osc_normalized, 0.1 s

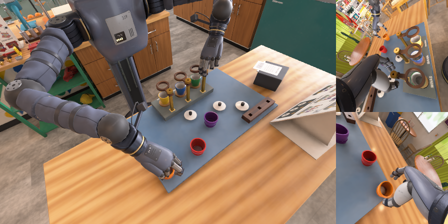R 685 -209 94, 0 0 -100, 86 50 0, 71, tips 15 4 124, 24 90 126, 6 90 125, -10 41 66, -21 39 60. L 491 173 165, 0 1 -100, -46 89 1, 37, tips 15 -21 125, 24 -72 125, 7 -73 126, -10 -40 61, -21 -40 55. Base. Camera 860 -269 589, -54 32 -78, 61 78 -10

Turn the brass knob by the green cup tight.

[0.000, 0.000, 0.000, 0.000, 0.000, 0.000, -0.47, 0.000, 0.000, 0.000, 0.000, 0.000, 0.000, 0.000, 0.000, 0.000, 0.000, 0.000, 0.000, 0.000, 0.000, 0.000, -0.001, 0.000, -0.003, 0.005, -0.005, 0.241, 0.22, 0.000, 0.000, 0.000, 0.000, 0.000, 0.000, 0.000, 0.000, 0.000, 0.000, 0.004, 0.010, 0.002, 0.001, 0.013, 0.000, 0.000, 0.000]
